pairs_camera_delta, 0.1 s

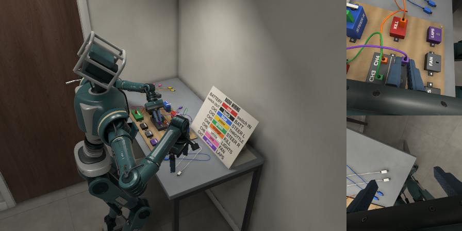R 28 204 1291, 0 82 57, -48 50 -72, 110. L -89 28 1774, 30 95 -10, -90 24 -35, 13. Base. Camera 1109, -1 -82 -57

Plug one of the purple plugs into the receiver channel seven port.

R: position x=+0 y=+0 z=+0 | L: position x=-3 y=+6 z=+7 rotation rx=+0.5 ry=-0.3 rz=+0.4 grip=-13
